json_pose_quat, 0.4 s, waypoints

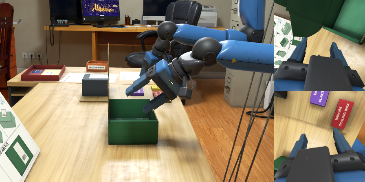R 407 -279 101, 22 -34 -91, -90 -44 -5, 71. L 482 162 152, 75 -21 -63, -66 -19 -73, 64. Base. Camera 542 1072 421, -6 -96 -26, -100 5 2
{"right": {"position": [0.407, -0.279, 0.101], "rotation": [0.089, 0.826, -0.524, 0.189], "gripper": 0.071}, "left": {"position": [0.482, 0.162, 0.152], "rotation": [0.195, -0.667, 0.607, -0.385], "gripper": 0.064}, "base": [0.000, 0.000, 0.000]}

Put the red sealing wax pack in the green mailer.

{"right": {"position": [0.368, -0.338, 0.084], "rotation": [0.118, 0.711, -0.681, 0.131]}, "left": {"position": [0.467, 0.178, 0.155], "rotation": [0.247, -0.446, 0.781, -0.361]}}
